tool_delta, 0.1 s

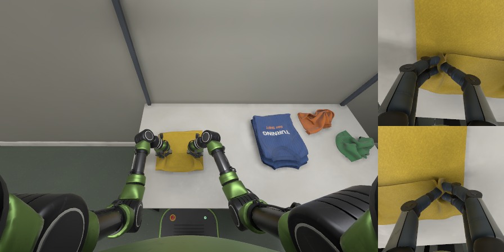R 38 908 368, 0 100 0, 100 0 -5, 0, tips 0 -8 145, 12 9 145, -12 7 146. L -152 908 368, 0 100 0, 100 0 4, 0, tips 0 7 145, 12 -10 146, -12 -9 146. Base. Head 0 57. Camera 1740, 0 84 54, 100 0 0

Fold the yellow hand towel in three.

R503500503500500499500t500527484i500480490m500480490 L503500503500500500500t500473482i500521490m500522489
